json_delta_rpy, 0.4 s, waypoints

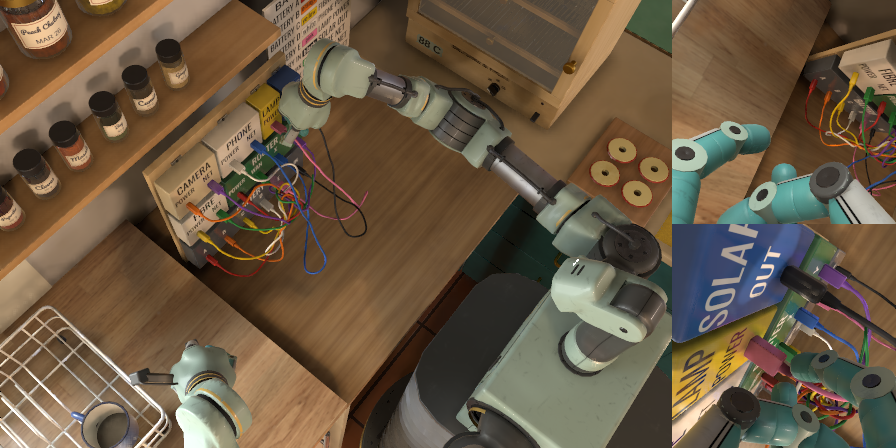R 664 -81 290, 36 11 -93, -93 6 -35, 21, tips 0 28 100, 12 7 146, -12 7 146. L 485 338 298, 58 -27 -77, 70 -31 64, 29, tips 0 -29 102, 17 -9 146, -17 -9 146. Base. Camera 148 435 1333, 27 -36 -89, -77 -64 2

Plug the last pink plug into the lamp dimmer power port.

{"right": {"position": {"x": -8.5, "y": -3.2, "z": 13.5}, "rotation": {"roll": 0.0, "pitch": -0.4, "yaw": 0.0}, "grip": 0.14, "thumb": {"thumb_x": 0.0, "thumb_y": 0.0, "thumb_z": 0.5}, "index": {"index_x": 0.3, "index_y": -0.1, "index_z": 0.1}, "middle": {"middle_x": -0.3, "middle_y": 0.3, "middle_z": 0.1}}, "left": {"position": {"x": -5.4, "y": -3.1, "z": 5.5}, "rotation": {"roll": -1.6, "pitch": -3.7, "yaw": 0.8}, "thumb": {"thumb_x": 0.0, "thumb_y": 0.1, "thumb_z": 0.0}, "index": {"index_x": -0.5, "index_y": 0.7, "index_z": 0.1}, "middle": {"middle_x": 0.2, "middle_y": 0.0, "middle_z": 0.0}}, "base": {"forward": 0.2, "left": 0.0, "turn_left": 0.0}}
